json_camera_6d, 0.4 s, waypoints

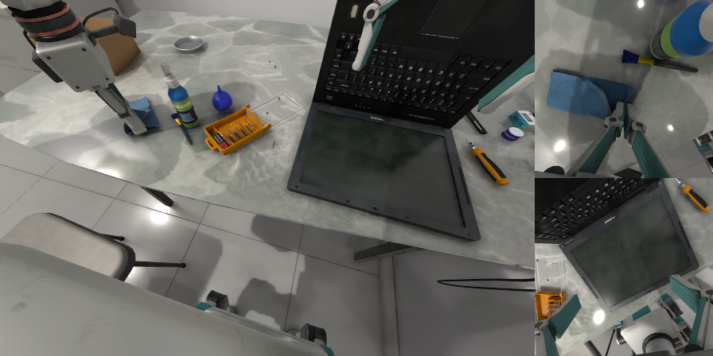R 197 -124 239, 1 50 87, 81 50 -30, 144. L -302 -122 412, -1 50 87, 53 74 -42, 2. Camera 319, 0 -50 -87
{"right": {"position": [0.197, -0.124, 0.239], "rotation": [0.584, -0.705, 0.402, 0.812, 0.504, -0.295], "gripper": 0.144}, "left": {"position": [-0.302, -0.122, 0.412], "rotation": [0.851, -0.452, 0.268, 0.525, 0.739, -0.422], "gripper": 0.002}}

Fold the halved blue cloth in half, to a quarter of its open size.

{"right": {"position": [0.197, -0.124, 0.239], "rotation": [0.584, -0.705, 0.402, 0.812, 0.504, -0.296], "gripper": 0.144}, "left": {"position": [-0.300, -0.119, 0.411], "rotation": [0.851, -0.456, 0.260, 0.525, 0.736, -0.426], "gripper": 0.027}}
